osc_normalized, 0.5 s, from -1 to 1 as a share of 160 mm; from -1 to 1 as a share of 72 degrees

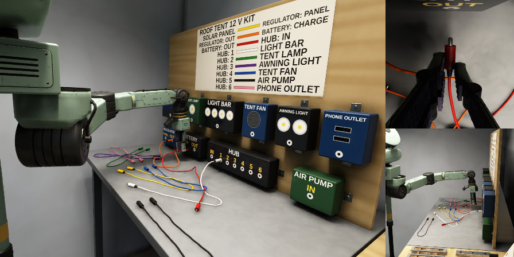R 779 372 71, 11 -1 -99, -1 -100 1, 11. Base. Camera 176 -541 350, 58 80 -16, 81 -58 5

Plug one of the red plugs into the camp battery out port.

[0.034, 0.002, -0.018, -0.002, -0.002, 0.003, 1.00, 0.000, 0.000, 0.000]
